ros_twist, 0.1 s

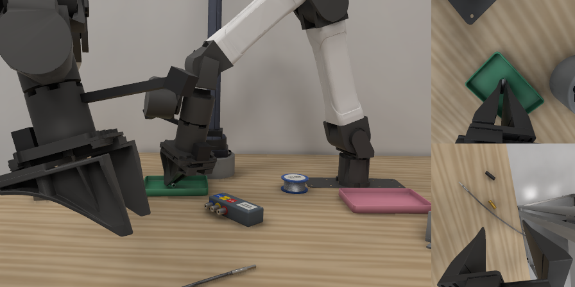R 522 -56 958, 14 27 -95, 99 -1 14, 75. L 113 -83 868, -11 -21 -97, -64 77 -9, 9. Camera 920 43 1119, -98 -4 -21, -4 100 0

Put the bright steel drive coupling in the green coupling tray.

right_twist: {linear: {x: 0.000, y: 0.000, z: 0.000}, angular: {x: 0.00, y: 0.00, z: 0.00}}
right_gripper: {position: 0.075}
left_twist: {linear: {x: 0.005, y: -0.012, z: 0.005}, angular: {x: 0.00, y: 0.00, z: 0.00}}
left_gripper: {position: 0.020}
